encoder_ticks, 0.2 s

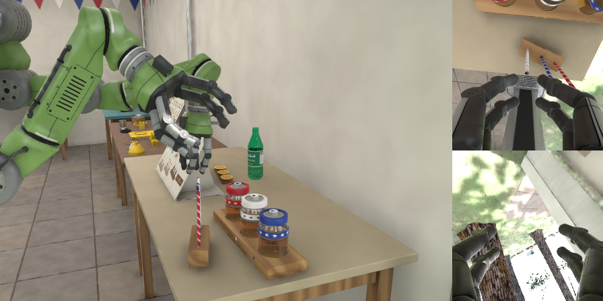R joints 0 -31 57 120 108 126 95, 458 -311 412, 62 -45 -64, 77 51 38, 86, tips 18 -51 147, 18 51 147, -18 51 147, -18 -51 147. L joints -17 6 67 33 122 149 -127, 517 50 236, -14 -1 -99, 10 -99 0, 24, tips 19 20 146, 18 -20 147, -18 -20 146, -18 20 147. Torso joints 833. Base. Camera 280 -934 543, 31 92 -25, 95 -32 -1
2046,1698,2702,3409,3276,3484,3127,86,18,-51,147,18,51,147,-18,51,147,-18,-51,147,1855,2114,2814,2420,3442,3742,603,24,19,20,146,18,-20,147,-18,-20,146,-18,20,147,833,0,0,2048

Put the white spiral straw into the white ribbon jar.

2046,1700,2701,3407,3276,3483,3127,86,19,-52,147,18,51,147,-18,52,147,-18,-51,147,1856,2112,2815,2422,3442,3741,602,24,19,20,146,18,-20,147,-18,-20,147,-18,20,147,833,0,0,2048
